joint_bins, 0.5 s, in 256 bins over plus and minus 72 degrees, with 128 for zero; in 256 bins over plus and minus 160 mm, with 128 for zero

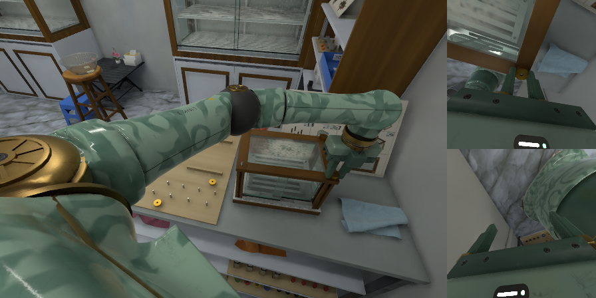R joints -39 9 -10 76 10 -39 5, -9 -254 641, 1 0 -100, -32 95 -1, 110. L joints 80 10 -82 57 111 -107 -60, 555 74 1070, 0 0 -100, 63 -77 0, 24. Torso joints 475. Base. Camera 86 56 1516, 51 49 -71, 69 -72 0

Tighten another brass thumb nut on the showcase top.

128 128 128 128 128 128 128 255 122 127 141 129 120 119 23 38 128 128 128 128
